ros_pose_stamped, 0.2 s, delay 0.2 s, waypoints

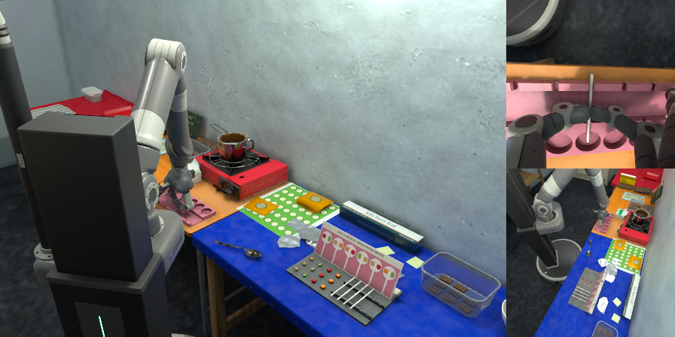R 541 68 13, 8 11 -99, 60 79 14, 0, tips 0 -12 158, 30 114 166, 0 8 160, -30 113 166. Base. Camera -798 -481 917, 87 17 -46, 18 -98 -1
pose: {position: {x: 0.5407, y: 0.0680, z: 0.0131}, orientation: {x: 0.317, y: 0.946, z: 0.065, w: 0.022}}
gripper: {position: 0.0000}
thumb: {thumb_x: 0.0000, thumb_y: -0.0121, thumb_z: 0.1579}
index: {index_x: 0.0303, index_y: 0.1138, index_z: 0.1659}
middle: {middle_x: 0.0000, middle_y: 0.0079, middle_z: 0.1603}
ring: {ring_x: -0.0303, ring_y: 0.1127, ring_z: 0.1659}
base: {forward: 0.0000, left: 0.0000, turn_left: 0.000}

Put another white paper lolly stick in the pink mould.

pose: {position: {x: 0.5409, y: 0.0686, z: 0.0137}, orientation: {x: 0.320, y: 0.944, z: 0.072, w: 0.026}}
index: {index_x: 0.0303, index_y: 0.1142, index_z: 0.1655}
ring: {ring_x: -0.0303, ring_y: 0.1128, ring_z: 0.1658}
base: {forward: 0.0000, left: 0.0000, turn_left: -0.001}
